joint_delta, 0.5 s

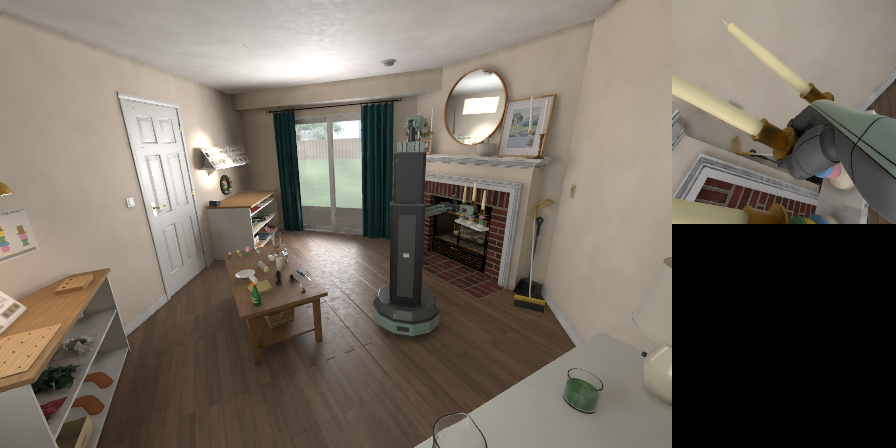R joints 85 -11 117 36 -34 62, 249 -516 262, 88 -47 -9, -48 -85 -22, 0, tips 18 52 146, 29 68 149, 8 66 147, -14 52 67. Torso joints 685. Base. Camera -2296 -109 853, 91 29 -29, 29 -95 -4

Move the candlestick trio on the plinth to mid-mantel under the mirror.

R501500510486488508500t503513495i499493497m499495497r500500500 B505500500
